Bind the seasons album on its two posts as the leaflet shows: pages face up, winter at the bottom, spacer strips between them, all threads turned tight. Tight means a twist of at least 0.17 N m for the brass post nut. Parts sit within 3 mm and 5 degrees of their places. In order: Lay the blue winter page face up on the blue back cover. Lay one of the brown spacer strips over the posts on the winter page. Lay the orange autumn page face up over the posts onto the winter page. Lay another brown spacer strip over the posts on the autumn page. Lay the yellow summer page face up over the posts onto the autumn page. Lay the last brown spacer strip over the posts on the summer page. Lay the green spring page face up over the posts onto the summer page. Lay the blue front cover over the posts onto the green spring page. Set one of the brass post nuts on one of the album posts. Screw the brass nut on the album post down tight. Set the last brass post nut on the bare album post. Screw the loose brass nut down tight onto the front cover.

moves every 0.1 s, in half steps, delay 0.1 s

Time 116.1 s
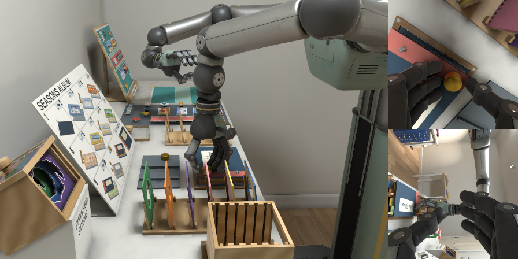C520 R502559553562501422501400500020t500480645i523518646m500518647r477518647e533523633 L514603463500600500423500436033t500526644i523476647m500475646r477476646e566506418

L503496500498382501500
L503498500500382500500e495502504
L504498499500380500500e496492505
L503496500501382502500
L504498502501382502500e498504501
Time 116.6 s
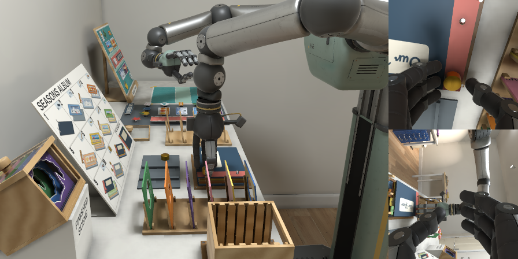C520 R502559553562501422501400500020t500480645i523518646m500518647r477518647e533523633 L515603463500600500524500403033t500526644i523476647m500475646r477476646e566505419

L504500499500382500500t500499500i500502500m500501500r500501500e495494506
L503498500498380501500t500496500i500505500m500504500r500504500
L504498502498380501500m500508500e497510500
L504498502501380502500i500505500m500504500r500504500e496496505
L502498503501390502500t500496500i500505500m500499500r500504500
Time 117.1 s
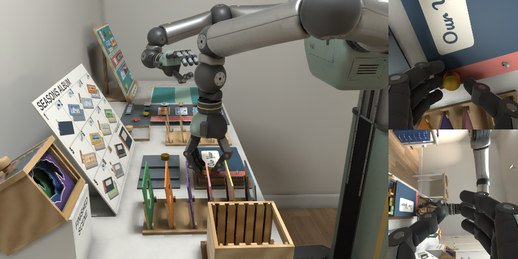C520 R502559553562501422501400500020t500480645i523518646m500518647r477518647e533523633 L515603463500600500598500479026t500523644i523480647m500479646r477479646e566506418

L503498500500430500500r500504500
L503500500500476500500t500496500i500503500r500504500
Lt500499500i500501500r500499500
Lt500498500i500501500m500502500r500500499
L503498500500508500500t500495498i500503499m500504499r500501499
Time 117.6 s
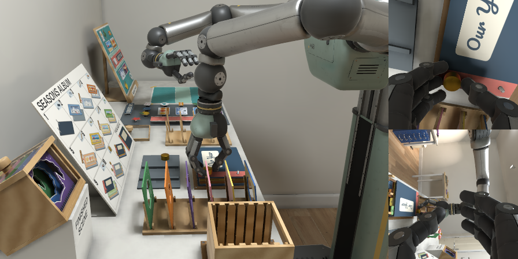C520 R502559553562501422501400500020t500480645i523518646m500518647r477518647e533523633 L515603464500600500598500521025t500520644i523484647m500477646r477483646e566506418

L502498499500550500500t500492497i500504498m500506499r500504499e494486509
L502498499500594500500
L502498499500614500500i500503499m500505499
L502498499500620500500m500506499r500502500e496486508
L499498498500620500500
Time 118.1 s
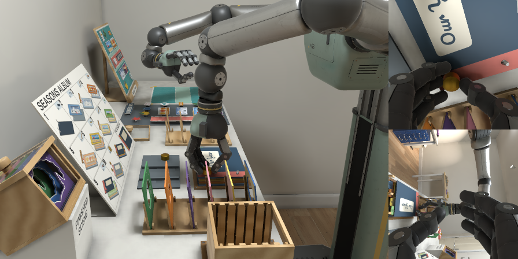C520 R502559553562501422501400500020t500480645i523518646m500518647r477518647e533523633 L515603463500600500589500454021t500517644i523488645m500479646r477486645e566503419

L498498501499620498500t500494498e491482514
L498498501499620498500i500501500
L498498501500618500500t500493498m500506498
L498498501500618500500
L498498501500620500500e493498507
